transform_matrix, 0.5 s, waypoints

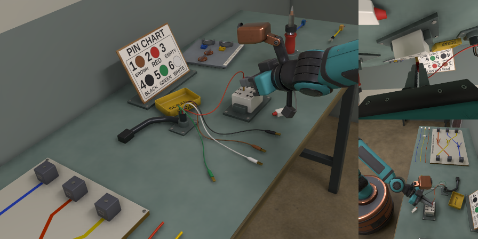R 711 -322 82, 86 -29 -42, 32 95 -1, 6. Camera 318 500 589, 50 -66 -56, -83 -55 -10
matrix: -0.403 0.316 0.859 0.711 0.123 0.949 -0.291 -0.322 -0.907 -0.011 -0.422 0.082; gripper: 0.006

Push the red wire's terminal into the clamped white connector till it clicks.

matrix: -0.403 0.305 0.863 0.711 0.119 0.952 -0.281 -0.322 -0.907 -0.011 -0.420 0.075; gripper: 0.000
